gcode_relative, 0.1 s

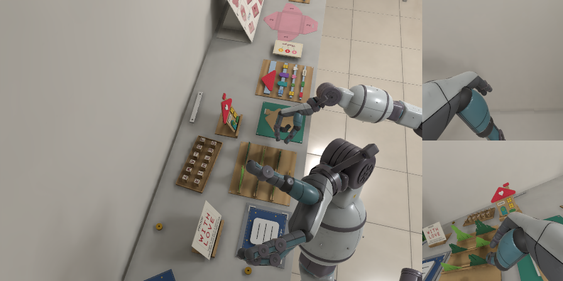R 858 -292 68, -6 82 -56, 99 0 -11, 4, tips 21 41 153, 24 75 155, 9 54 93. L 785 331 736, 80 46 39, 36 -89 30, 119, tips 21 14 152, 30 -130 154, 6 -130 154. Base. Camera 734 575 1314, 26 -49 -83, -90 -44 -2

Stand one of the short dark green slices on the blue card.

T1 G91 G1 X-3.0 Y10.3 Z-3.1 A0.0 B0.0 C0.5 S3.3
